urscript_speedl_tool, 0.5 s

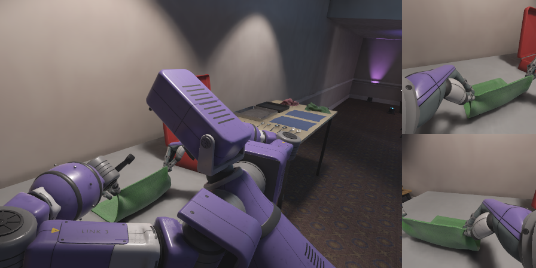R -88 468 988, -40 81 -42, -80 -8 60, 0, tips 15 43 124, 22 51 126, 4 44 122, -12 47 122. L -227 467 788, 31 82 49, 77 9 -63, 0, tips 18 -44 124, 22 -57 128, 5 -44 122, -13 -47 122. Base. Camera 604, 3 31 95, 100 -9 0

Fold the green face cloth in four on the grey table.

speedl(in_tool([-0.006, -0.011, 0.006, 0.00, 0.00, 0.00]), a=5) # right
rq_move(255) # right
set_thumb([0.000, 0.000, 0.000]) # right
set_index([0.000, 0.000, 0.000]) # right
set_middle([0.000, 0.000, 0.000]) # right
set_ring([0.000, 0.000, 0.000]) # right
speedl(in_tool([-0.006, 0.011, 0.009, 0.00, 0.00, 0.00]), a=5) # left
rq_move(255) # left
set_thumb([0.000, 0.000, 0.000]) # left
set_index([0.000, 0.000, 0.000]) # left
set_middle([0.000, 0.000, 0.000]) # left
set_ring([0.000, 0.000, 0.000]) # left
set_base([0.000, 0.000, 0.000])
